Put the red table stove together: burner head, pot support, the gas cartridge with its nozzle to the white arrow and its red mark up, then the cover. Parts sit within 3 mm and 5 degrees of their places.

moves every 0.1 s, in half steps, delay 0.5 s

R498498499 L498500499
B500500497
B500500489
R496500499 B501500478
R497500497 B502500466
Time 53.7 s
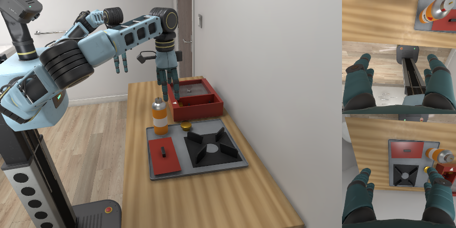C532 R492585431500600500480500598112t519434631i519566631m481566631r481434631e436544380 L435592517500600501520501402112t519566631i519434631m481434631r481566631e386550573

B502500456
B502500446
L497498497 B502500438
B502501431
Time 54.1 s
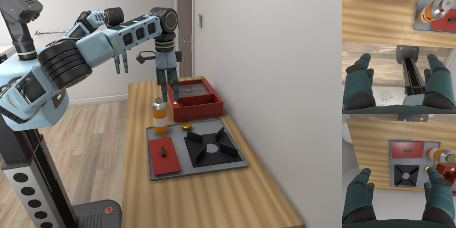C532 R491585425500600500484500599112t519434631i519566631m481566631r481434631e434544378 L438592513500600500516500401112t519566631i519434631m481434631r481566631e389550572

B503501426
B503500422
B503500419
B503500418
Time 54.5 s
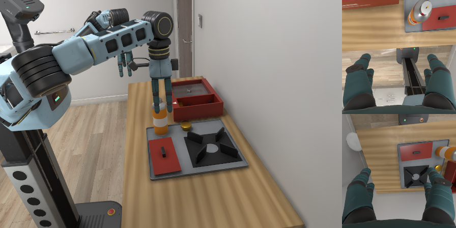C532 R487585406500600500498500600112t519434631i519566631m481566631r481434631e422544366 L446592501500600501502501400112t519566631i519434631m481434631r481566631e407550565

B503500419
B503500422
B503501426
B503501431
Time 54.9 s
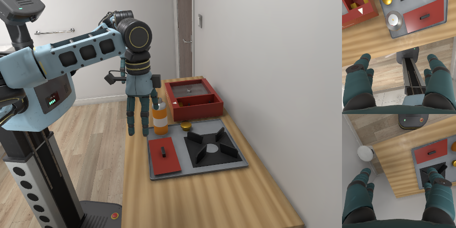C532 R473585378500600500521500598112t519434631i519566631m481566631r481434631e401544353 L455592479500600501479501402112t519566631i519434631m481434631r481566631e432550550

B502500438
B502500447
B502500456
B502500466
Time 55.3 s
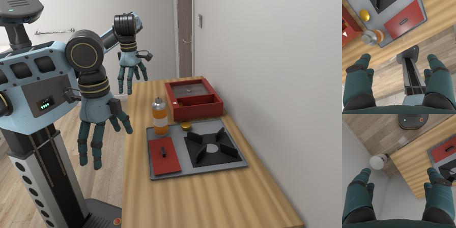C532 R453585352500600500542500591112t519434631i519566631m481566631r481434631e378544345 L458592455500600501457501410112t519566631i519434631m481434631r481566631e452550530

B501500477
B500500489
hold
hold
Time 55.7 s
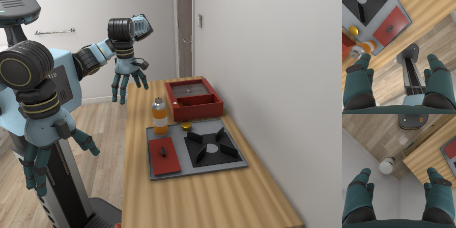C532 R436585337500600500556500583112t519434631i519566631m481566631r481434631e361544343 L458592438500600501443501418112t519566631i519434631m481434631r481566631e464550513

hold
hold
hold
L515490521t500492500i500508500m500508500r500492500
